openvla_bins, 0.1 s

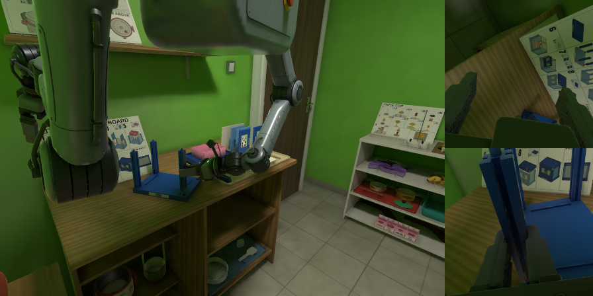R -145 90 871, -93 16 33, 27 -31 91, 21. L -509 -58 649, -39 70 61, 0 -66 75, 94. Base. Camera 500, 2 -94 -33

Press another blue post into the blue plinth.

128 128 128 128 128 129 1 128 128 128 128 128 128 255 128 128 128
